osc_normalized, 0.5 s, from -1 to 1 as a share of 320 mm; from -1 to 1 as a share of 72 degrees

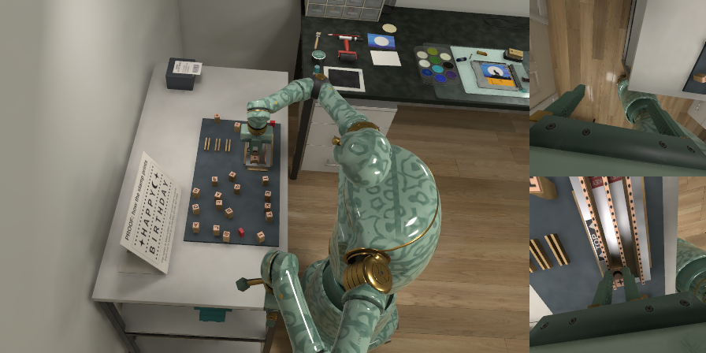R 464 -304 884, 0 1 -100, -100 -7 0, 19. L 349 307 1011, 0 -1 -100, 0 -100 1, 110. Base. Camera 397 752 2165, 1 -59 -80, -99 -11 7

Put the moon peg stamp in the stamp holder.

[-0.002, 0.001, -0.002, 0.000, 0.000, 0.007, 0.39, 0.000, 0.000, 0.000, 0.000, 0.000, 0.000, -1.00, 0.000, 0.000, 0.000]
